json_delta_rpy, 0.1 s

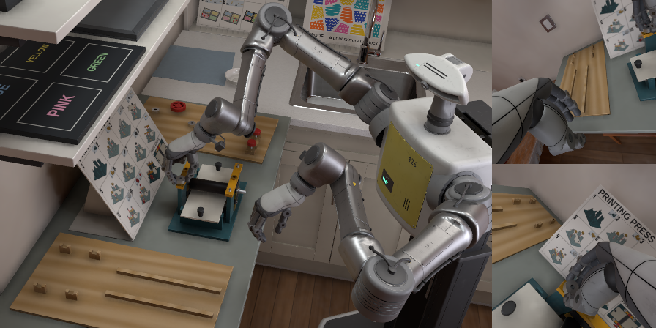R 676 -248 141, 0 0 -100, 97 -26 0, 18, tips 16 34 134, 26 69 135, 6 67 135, -11 44 69. L 526 58 183, 0 -1 -100, -100 2 0, 30, tips 15 -28 134, 25 -74 135, 7 -73 135, -11 -74 131. Base. Camera 1001 1096 1235, -29 -75 -60, -95 32 6

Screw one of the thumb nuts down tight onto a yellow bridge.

{"right": {"rotation": {"roll": 0.0, "pitch": 0.0, "yaw": -5.0}, "grip": 0.03, "ring": {"ring_x": 0.0, "ring_y": 0.0, "ring_z": -1.2}}}
